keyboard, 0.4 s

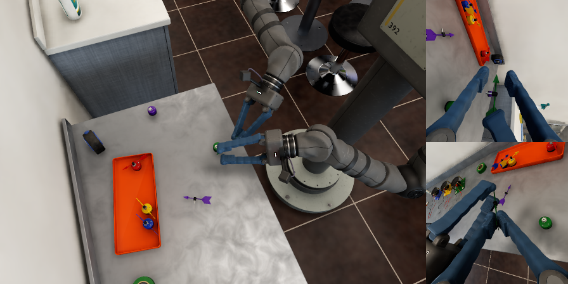R 82 733 364, -50 52 -70, -54 44 72, 0. L 40 731 315, -97 24 -2, -24 -91 34, 30. Camera 884, 1 90 43, 100 -1 0

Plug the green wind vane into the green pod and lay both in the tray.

R> a10 f11 w11 i1 q8 j3 L> d24 r10 s12
